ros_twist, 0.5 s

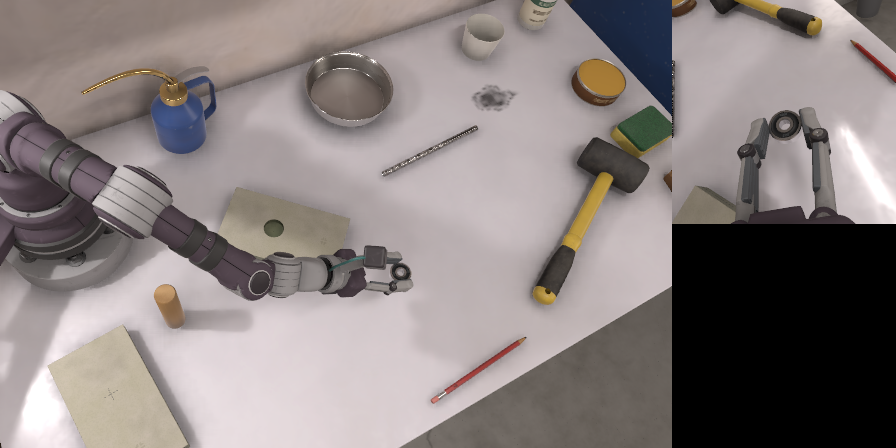R 455 64 80, 71 49 -51, 57 -82 0, 29. Camera 388 -276 790, -4 47 -88, 95 28 11

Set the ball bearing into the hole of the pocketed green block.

twist: {linear: {x: -0.132, y: 0.018, z: 0.031}, angular: {x: 0.01, y: 0.00, z: 0.73}}
gripper: {position: 0.017}
